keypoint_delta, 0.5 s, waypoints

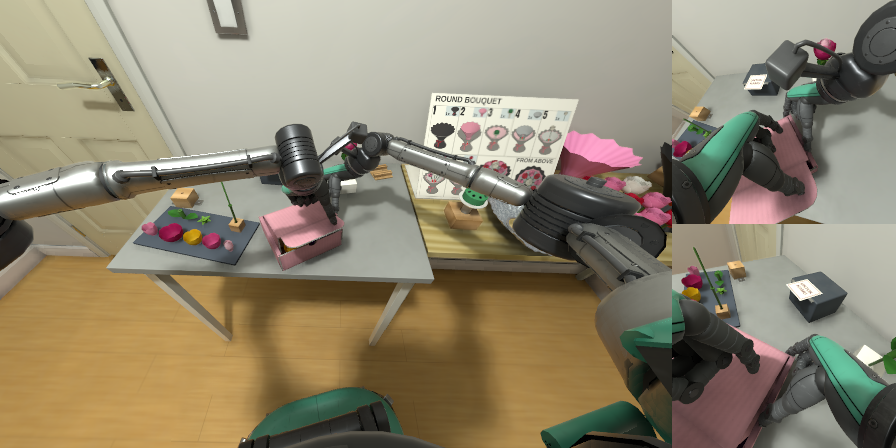R -23 427 446, -26 87 -41, -62 18 77, 69, tips 18 -12 123, 15 100 125, 7 43 74, -10 40 66, -21 39 60. L -18 356 369, 32 95 5, 48 -12 -87, 57, tips 15 3 125, 15 -96 125, 7 -43 74, -10 -40 66, -21 -39 59. Base. Camera 490, 3 75 67, 100 -3 0

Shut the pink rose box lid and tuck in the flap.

R500507499491503511509498489t495506502i500501500m500500500r500500500l500500500 L509532485502500499496501505t501500499i500499500m500500499l500500500 B500500500
